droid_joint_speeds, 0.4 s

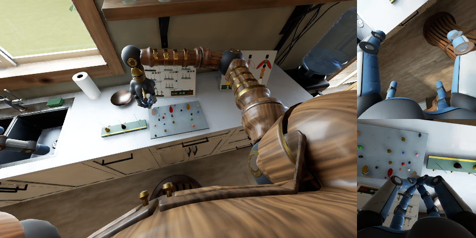R joints 25 83 -86 107 84 -97 36, 603 11 197, 0 -1 -100, 69 72 -1, 9, tips 0 -13 179, 15 0 178, 0 15 179, -14 0 178. L joints 100 102 -38 144 -40 107 -24, 265 361 484, 0 0 -100, 15 -99 0, 195, tips 0 110 179, 110 0 179, 0 -110 179, -110 0 179. Torso joints 428. Base. Camera 102 -19 749, 52 -17 -84, -30 -95 0

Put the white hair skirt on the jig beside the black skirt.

[-0.37, 0.05, 0.05, -0.19, 0.04, -0.02, 0.18, 1.00, 0.000, 0.000, 0.000, 0.000, 0.000, 0.000, 0.000, 0.000, 0.000, 0.000, 0.000, 0.000, 0.00, 0.01, 0.00, 0.00, 0.00, 0.00, 0.00, 0.00, 0.000, 0.000, 0.000, 0.000, 0.000, 0.000, 0.000, 0.000, 0.000, 0.000, 0.000, 0.000, 0.000, 0.000, 0.000, 0.000]
